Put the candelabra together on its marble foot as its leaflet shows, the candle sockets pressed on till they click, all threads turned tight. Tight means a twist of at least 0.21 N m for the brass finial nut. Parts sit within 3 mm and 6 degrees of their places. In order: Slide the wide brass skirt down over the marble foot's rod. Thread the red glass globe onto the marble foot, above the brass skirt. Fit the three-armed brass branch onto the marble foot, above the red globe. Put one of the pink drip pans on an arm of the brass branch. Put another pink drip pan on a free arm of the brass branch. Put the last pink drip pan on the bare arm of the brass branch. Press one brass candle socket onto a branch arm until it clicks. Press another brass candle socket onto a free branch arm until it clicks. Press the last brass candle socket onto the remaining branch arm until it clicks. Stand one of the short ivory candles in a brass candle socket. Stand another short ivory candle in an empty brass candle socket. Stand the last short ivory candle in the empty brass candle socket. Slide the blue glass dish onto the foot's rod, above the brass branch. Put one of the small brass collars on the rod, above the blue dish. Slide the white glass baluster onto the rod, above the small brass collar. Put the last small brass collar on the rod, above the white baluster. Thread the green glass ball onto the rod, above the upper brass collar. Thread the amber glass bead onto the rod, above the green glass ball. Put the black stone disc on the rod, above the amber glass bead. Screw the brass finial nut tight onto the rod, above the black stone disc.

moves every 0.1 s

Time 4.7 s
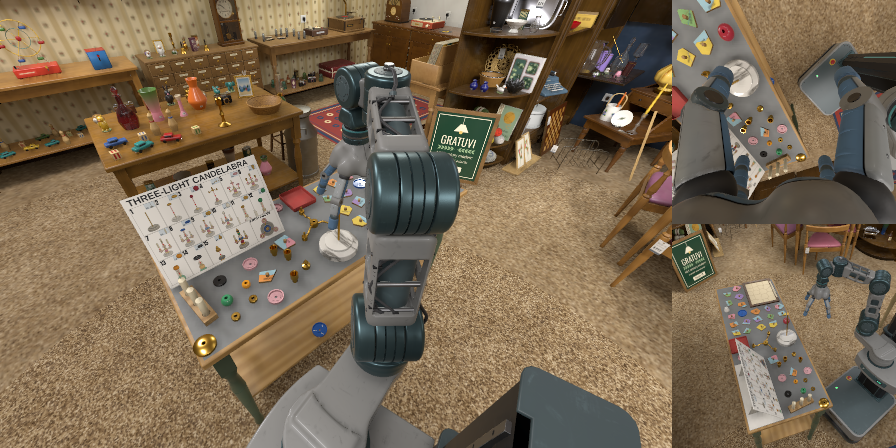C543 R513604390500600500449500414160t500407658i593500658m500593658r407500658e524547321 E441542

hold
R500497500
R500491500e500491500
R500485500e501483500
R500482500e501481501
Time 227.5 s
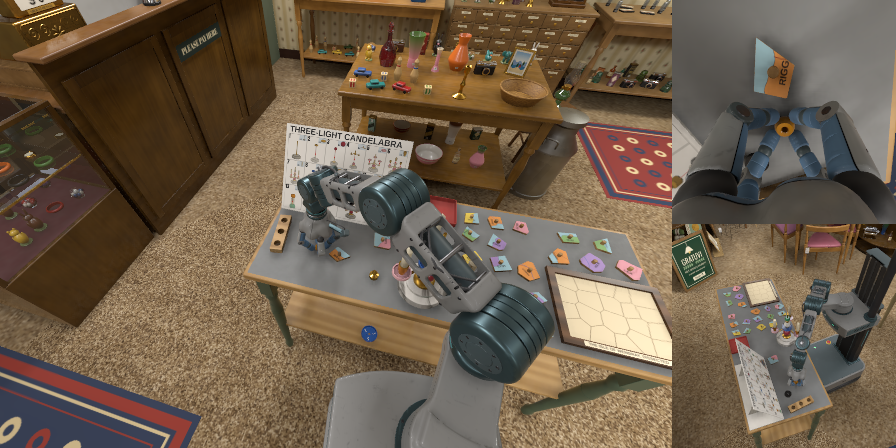C550 R489690391500600500402500481025t500479658i523500658m500523658r479500658e529589343 E508550

Rt500502499i498500499m500498499r503500499
Rt500504497i493500496m500493496r507500496
R501501499t500507496i488500494m500488494r511500494
R501494499t500508496i487500494m500487494r513500494
R502485499r512500494
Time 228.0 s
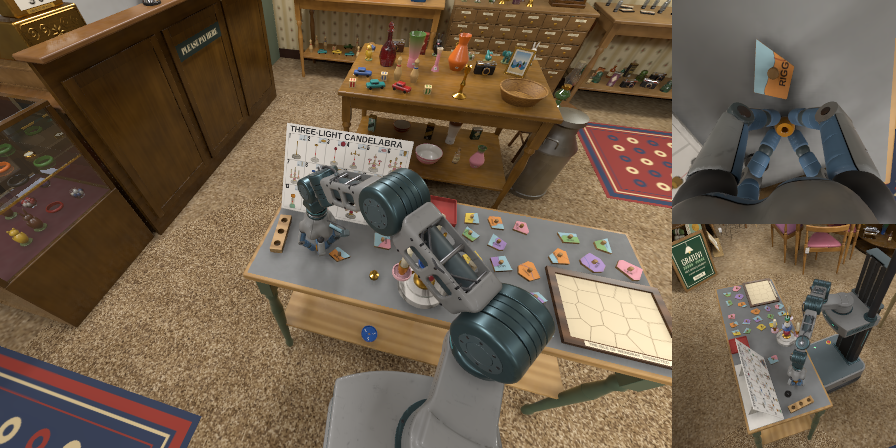C550 R490689391500600500402500481022t500480657i521500657m500521657r480500657e529588342 E508550

R506473497500501500500
R513464494
R521459491499501500500e523474484
R528460487499501500500e528474481
R533462485499502500500
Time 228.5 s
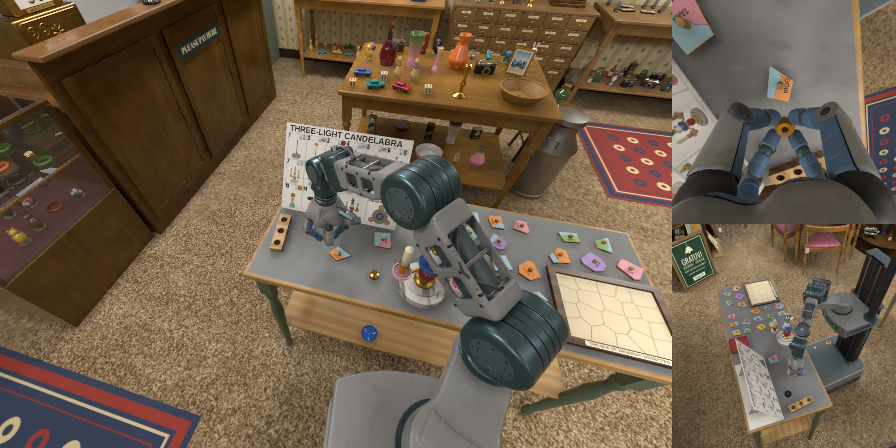C550 R498671387500600500402500482022t500480657i521500657m500521657r480500657e539576335 E508550

R536463484
R538466483499501500500
R539468482499501500500
R540469482499502499500
R541469482
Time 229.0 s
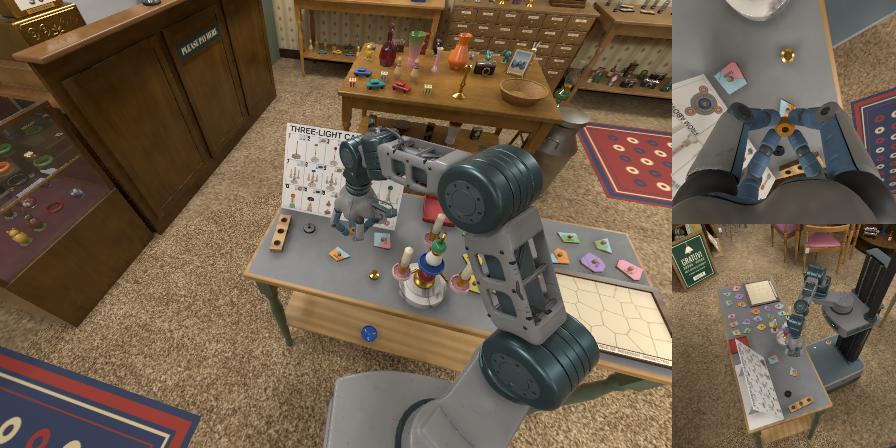C550 R518653379500600500401500485022t500480657i521500657m500521657r480500657e555562322 E508550

R540470482499501500500
R541470481499502500500
R541469481
R540469482
R540470482500501500500
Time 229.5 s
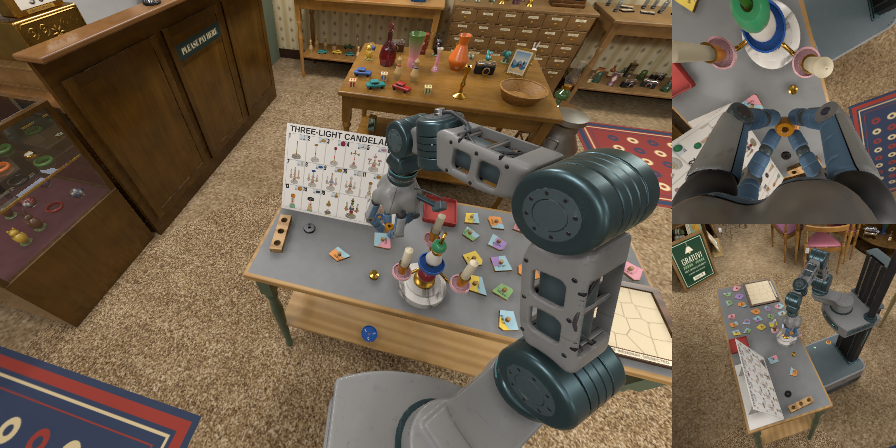C550 R540637369499600500401500487022t500480657i521500657m500521657r480500657e571552306 E508550

R540470482500502500500
R540469482499502499500
R539470483
R535473485499501499500
R531477486499501500500
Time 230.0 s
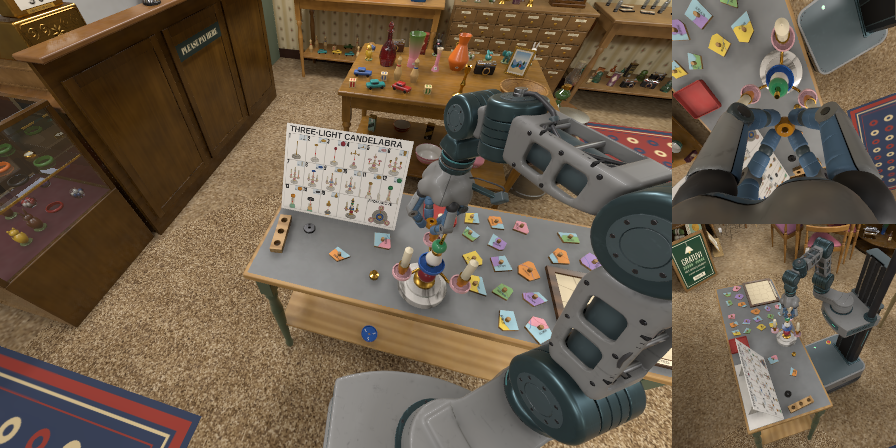C550 R560621360500600501401500490022t500480657i521500657m500521657r480500657e581547291 E508550

R522483490499501500500
R515489494
R507495498
hold
R500500500
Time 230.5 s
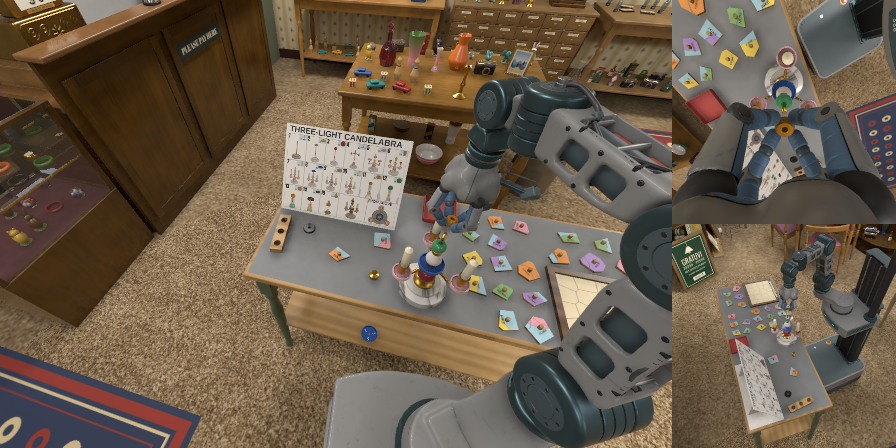C550 R567616357500600500400500491022t500480657i521500657m500521657r480500657e584546287 E508550

hold
R500501500
R500508500
R500516500
R500518500
R500517500
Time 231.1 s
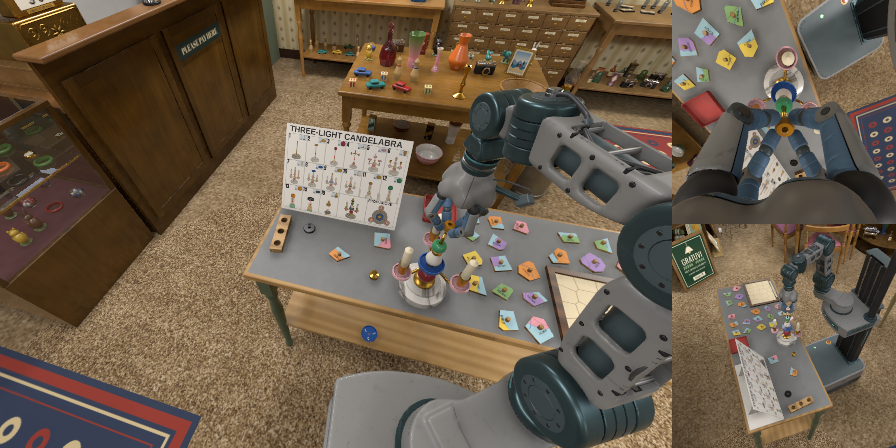C550 R567620357500600499400500491022t500480657i521500657m500521657r480500657e584546288 E508550

R500515500
R500514500501501500500
R500517500
R500521500e500505504
R500519500e500506504
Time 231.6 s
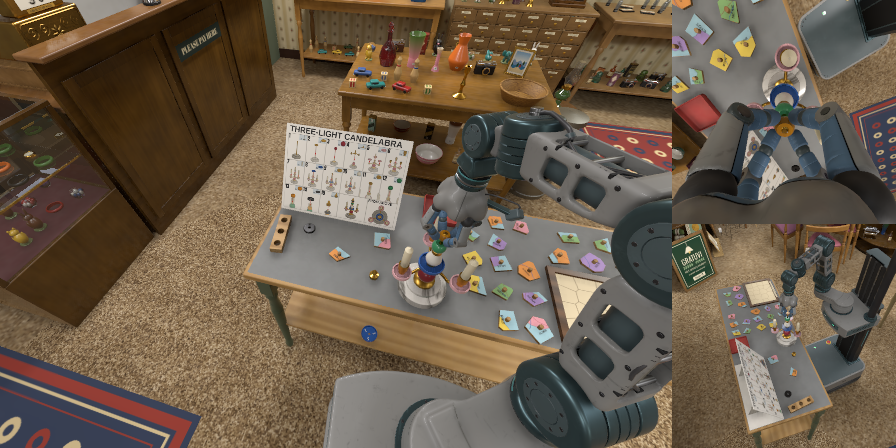C550 R567630357500600500400500492022t500480657i521500657m500521657r480500657e584547289 E508550

R501514500
R500507500
hold
hold
Rt500505498i491500496m501491496r509500496
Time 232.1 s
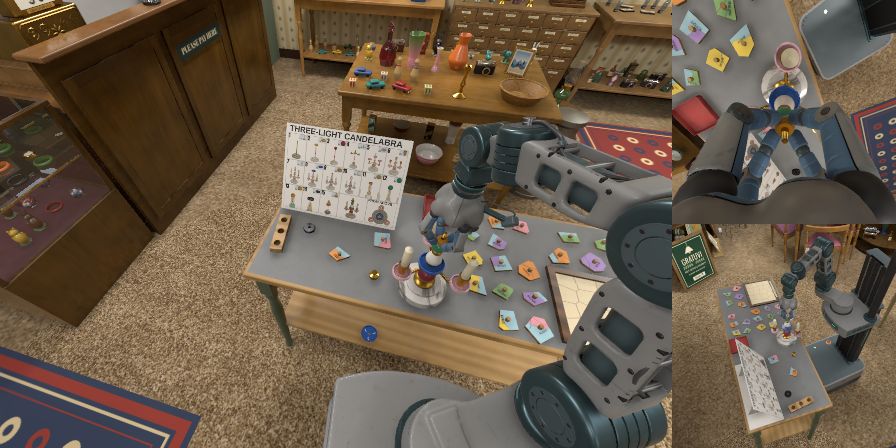C550 R567634357500600500400500492022t500480657i521500657m500521657r480500657e584548290 E508550

R500499500t500502499i497500499m500497499r503500499
R500500500t500499500i501500500m500501500r499500500
R500499500t500497500i503500500m500503500r497500500
R500492500t500495500i505500500m500505500r495500500
R499484501500499500500t500488500i512500500m500512500r488500500
R492480505t500490500i508500500m500508500r490500500
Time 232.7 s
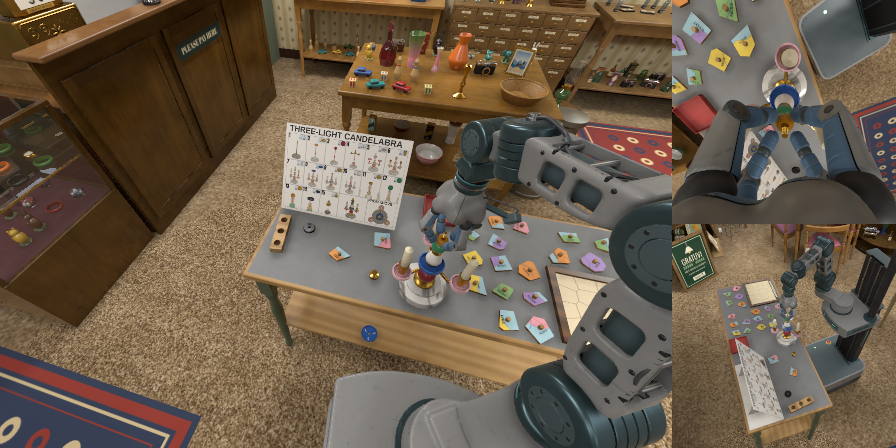C550 R567630357500600500400500491035t500474657i527500657m500527658r474500658e584548289 E508550

R484482510500498500500t500494500
R472494518499497500500
R463507523499496500500
R459518527500496500500
R459523526501496500500
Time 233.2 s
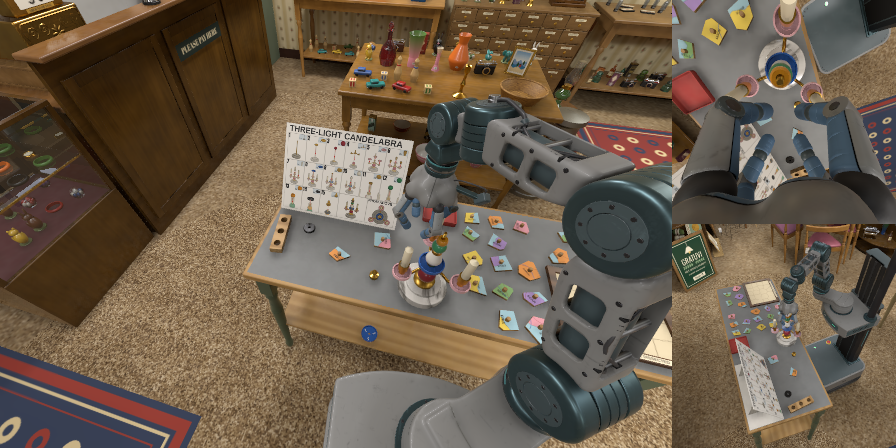C550 R552630366500600500401500486046t500468657i532500657m500532657r467500658e577550300 E508550

R461526525501496500500
R461528525501496500500
R462528525500496500500
R462528524500496500500e474521532
R462528525501496500500
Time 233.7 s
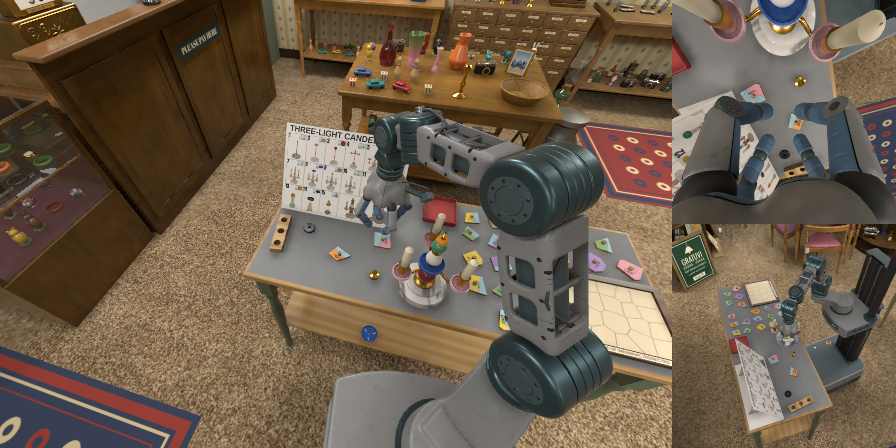C550 R531644380500600499402500478046t500468657i532500657m500532657r467500658e563558319 E508550

R461529524501496500500
R461529525501496501500
R462529525501496501500
R462528525501496501500
R461528524501496500500
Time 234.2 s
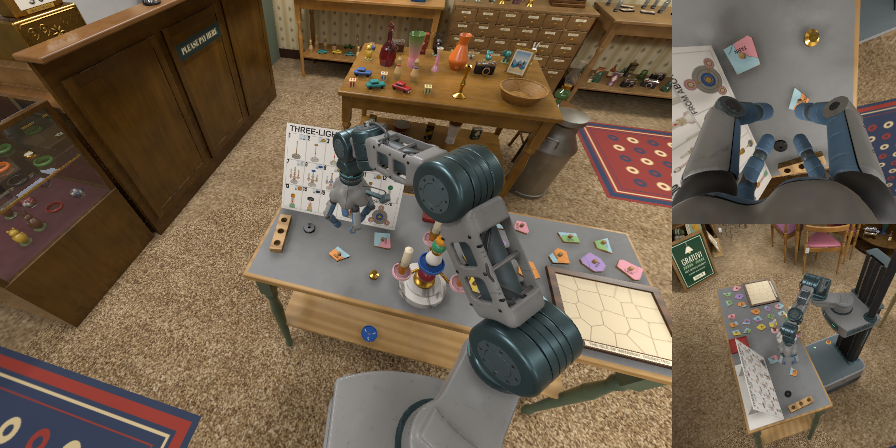C550 R510659393500600499404500471046t500468657i532500657m500532657r467500658e546571335 E508550

R461528525501496500500
R462528525501496500500
R462528525501496501500
R462527524502496501500
R466525522502497500500
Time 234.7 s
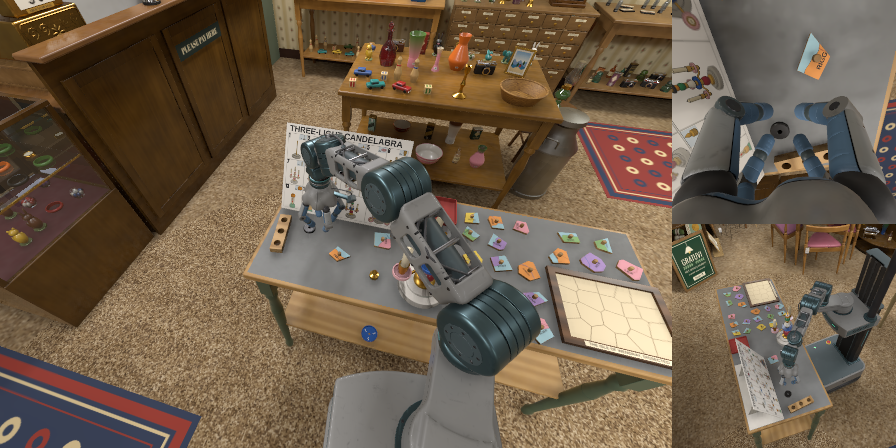C550 R490674405500600499407500464046t500468657i532500657m500532657r467500658e528588348 E508550

R471521519501497500500
R479516514
R487510510
R494504505501499500500
R498501502
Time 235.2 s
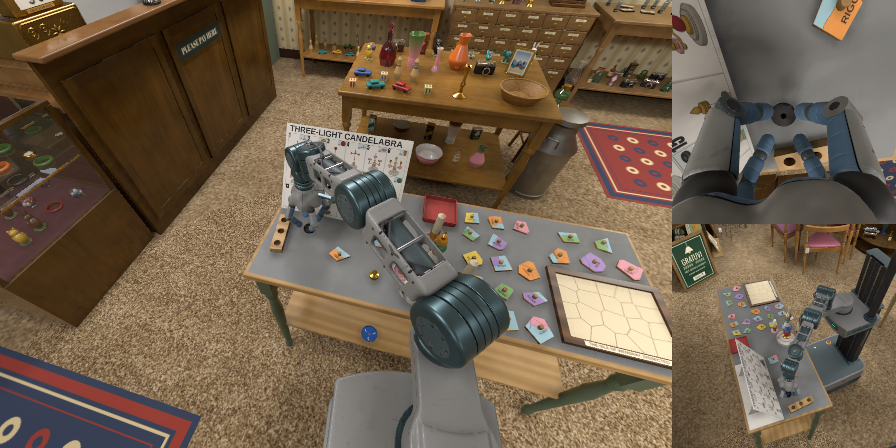C550 R480682412500600499408500461046t500468657i532500657m500532657r467500658e517598353 E508550

hold
hold
R501508500e503508499
R501516500e502512500
R501518500e500511501
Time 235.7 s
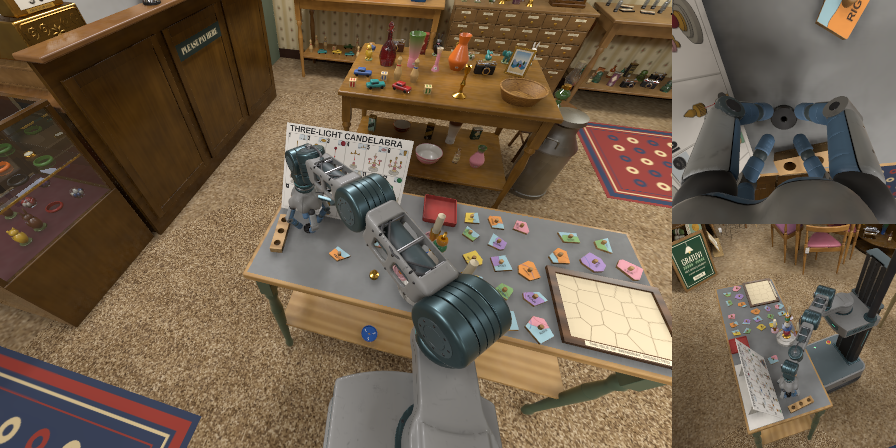C550 R480684412500600500408500461046t500468657i532500657m500532657r467500658e518601354 E508550

R500514501e499507501
R500509500
hold
hold
hold
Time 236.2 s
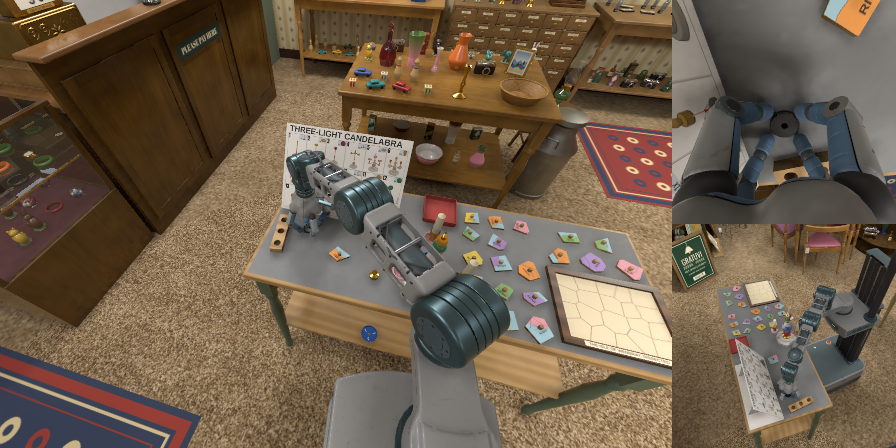C550 R480689412500600500408500461046t500468657i532500657m500532657r467500658e517603354 E508550

R500500493
R501500485
R502499480
R503499478
R502500477500500501500
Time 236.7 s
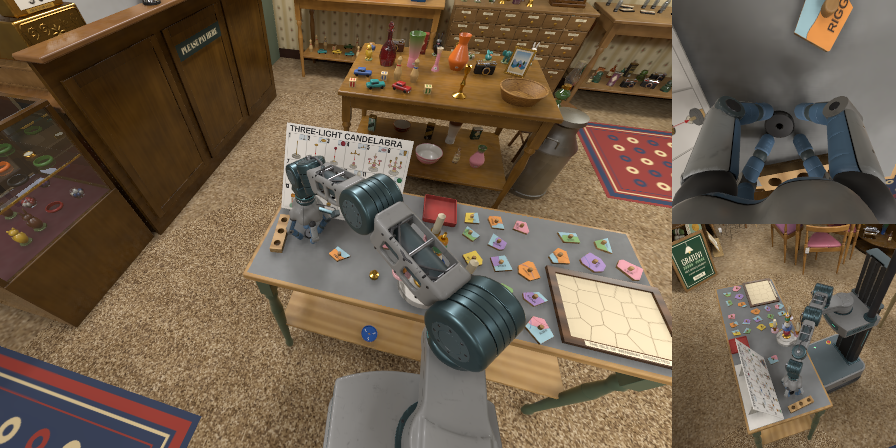C550 R481689403500600500408500461046t500468657i532500657m500532657r467500658e520598350 E508550

R501500478
R502500481
R501499485
R501492491r501500500
R500484497
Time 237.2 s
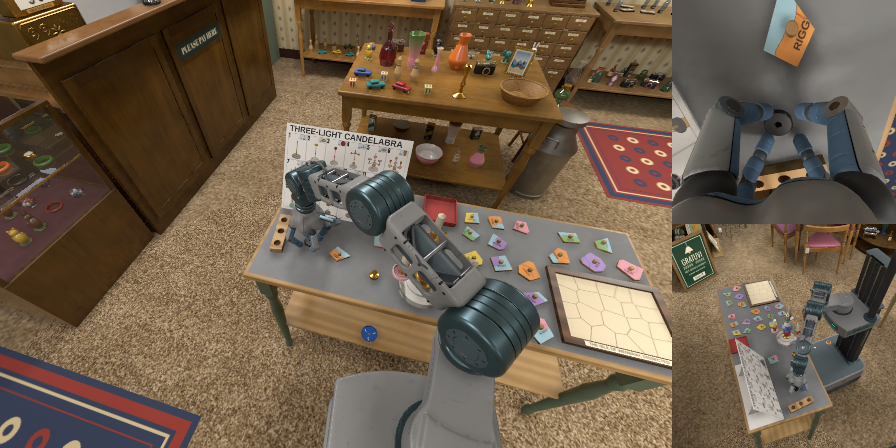C550 R481687395499600501408500461046t500468657i532500657m500532657r467500658e523592345 E508550

R500477502
R500473504
R500477504
R500484503
R500492501
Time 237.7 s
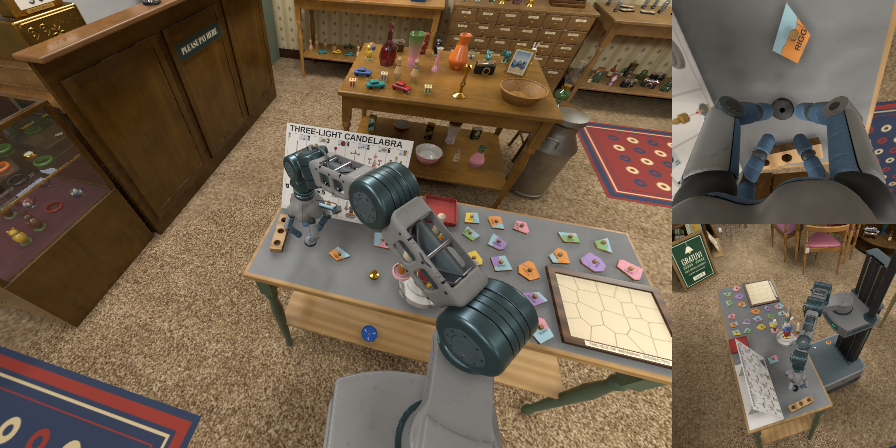C550 R481676397499600500408500461046t500468657i532500657m500532657r468500658e524587344 E508550

hold
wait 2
Ri501500500m500501500r499500500
Rt500491503i513500503m500509503r487500503
Rt500472506i543500504m500529506r457500504
Rt500452503i573500492m500545503r427500492
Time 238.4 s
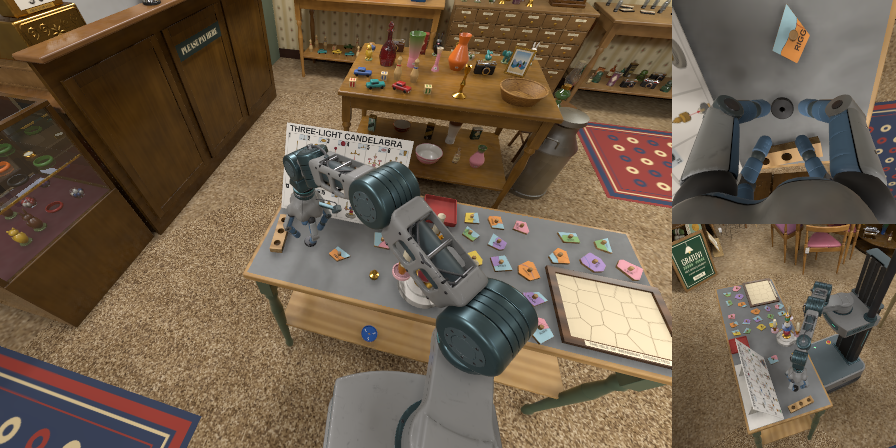C550 R481676397500600500408500461066t500457661i546500661m500542661r454500661e524586344 E508550

Rt500452498i576500479m500548498r424500479
Rt500467494m500537494
Rm500521495
Ri510500491r490500491
hold
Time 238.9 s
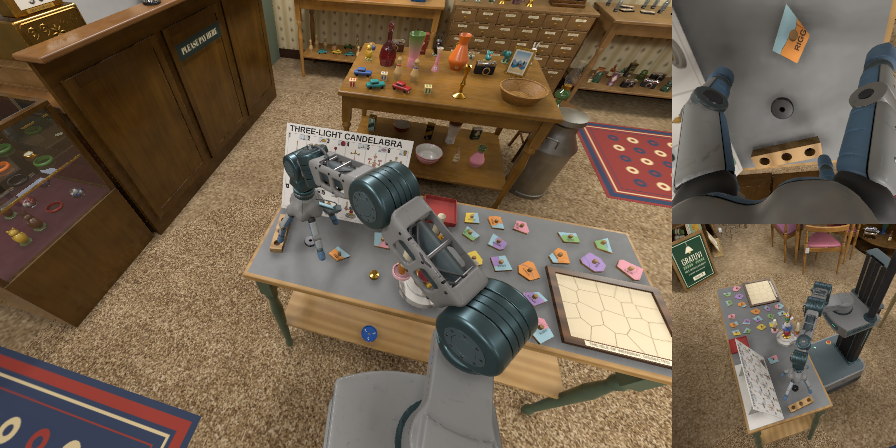C550 R481676397500600500408500461160t500407658i621500640m500592658r379500641e524586344 E508550

Rt500505500m500502498
Rt500516503m500492502
Rt500527506i501500500m500481506
Rt500528504m500481506
Rt500522501m500483504
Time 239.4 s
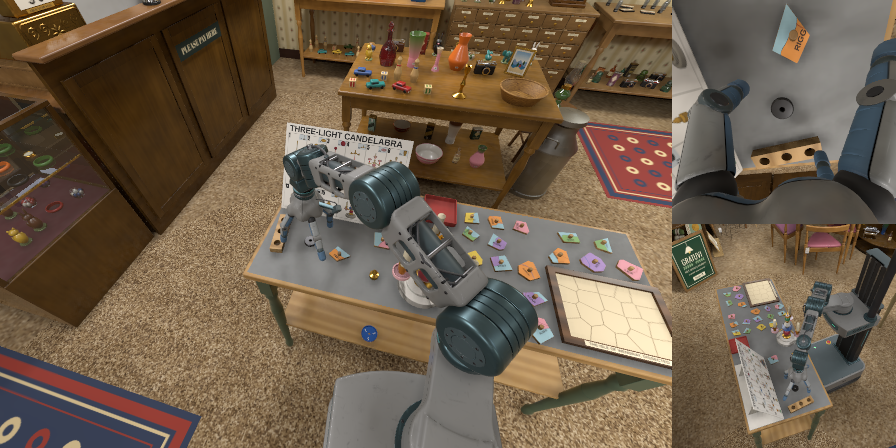C550 R481676397500600500408500461127t500433663i624500638m500579662r376500638e524586344 E508550

Rt500514498m500489501
Rt500512496m500492500
Rt500511496m500493500
Rm500493500
Rm500493499
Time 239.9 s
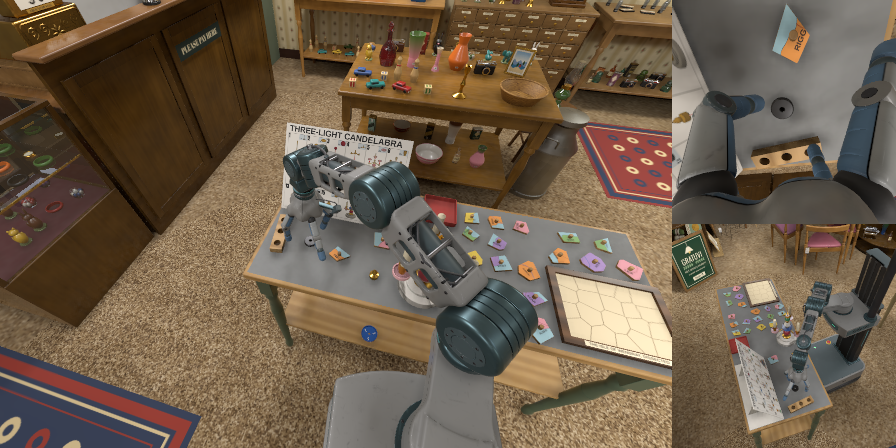C550 R481676397500600500408500461092t500454658i624500638m500565663r376500638e524586344 E508550

Rm500494499
Rm500494499
Rm500494499
R500501500t500503494m500515495
R500506501t500510478m500507495
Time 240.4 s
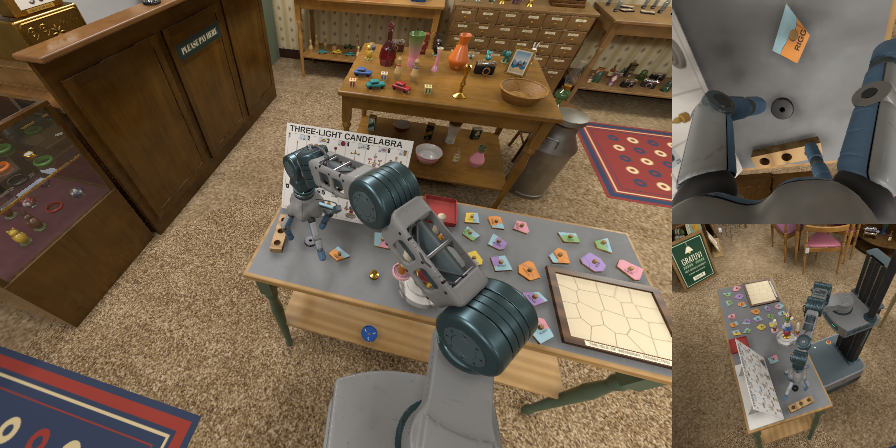C550 R481676397500600500408500461087t500457654i624500638m500564660r376500638e524586344 E508550

R500513501500499499500t500511472m500503496
R501520501500497499500t500510478m500493498e497513503
R501523502500497500500t500503490m500489500e499516504
R502520502500498501500t500503497m500488500
R500514501500498500500t500502499m500488500
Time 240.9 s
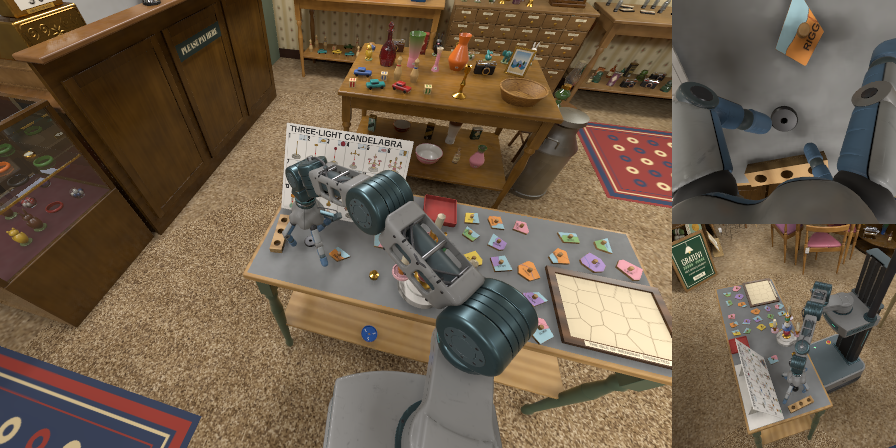C550 R482687398500600500410500457066t500469628i624500638m500554658r376500638e523593346 E508550

R500507500m500488496
Rm500488488
Rm500489482
Rm500487474
Rm500489480
